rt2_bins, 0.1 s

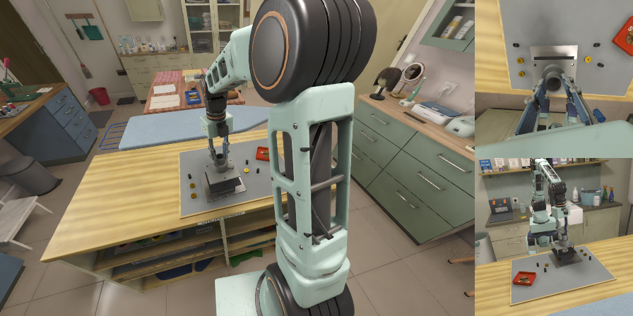R 496 116 188, 0 1 -100, 42 -91 -1, 38. Base. Camera 1 122 649, 71 -11 -69, -16 -99 0

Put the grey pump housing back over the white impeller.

0 128 128 126 128 128 128 199 128 128 128
